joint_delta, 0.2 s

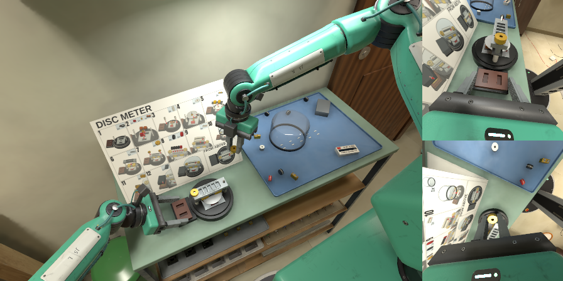R joints 116 21 -115 104 -63 65 134, 518 -14 154, -7 12 -99, -88 -48 0, 21. L joints 80 68 -105 111 -41 45 -86, 480 210 28, -7 -82 -57, -100 8 0, 72. Torso joints 600. Base. Camera 109 242 763, 59 -26 -76, -48 -87 -7

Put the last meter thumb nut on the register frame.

R499453526507505502493479 L500501500501499497502490
